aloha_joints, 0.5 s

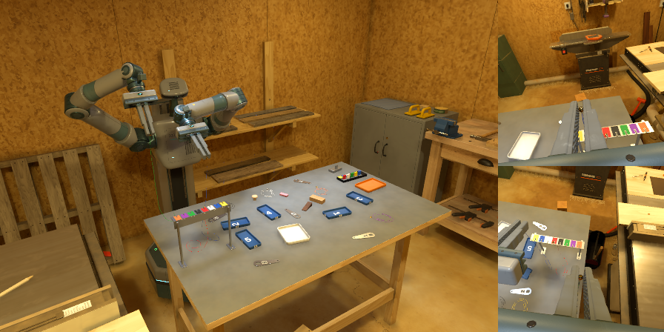R joints 146 43 -107 89 -75 87 43, 641 -303 492, 58 0 -82, 1 -100 0, 9. L joints 123 -2 -101 79 61 -76 -93, 772 -129 397, 90 0 -44, 0 -100 -1, 9. Torso joints 592. Base. Camera 1998 -636 909, -80 46 -39, 51 86 -3
[2.151, -0.031, -1.756, 1.381, 1.056, -1.332, -1.621, 0.07, 2.548, 0.754, -1.874, 1.560, -1.312, 1.522, 0.752, 0.07, 0.592, 0.000, 0.000, 0.000]

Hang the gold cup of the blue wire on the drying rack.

[1.960, -0.038, -1.900, 1.509, 0.794, -1.314, -1.359, 0.05, 2.549, 0.756, -1.874, 1.561, -1.312, 1.523, 0.752, 0.05, 0.592, 0.000, 0.000, 0.000]
